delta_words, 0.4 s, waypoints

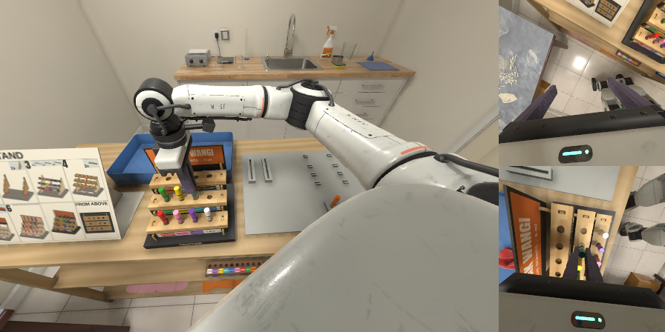R -171 389 303, 0 100 0, 8 0 -100, 15. L -450 233 -33, 0 100 0, 80 0 60, 128. Base. Head -37 45. Camera 557, 0 71 71, 100 0 0

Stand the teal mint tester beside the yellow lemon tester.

R down 10 close 15 L right 0 B500500500
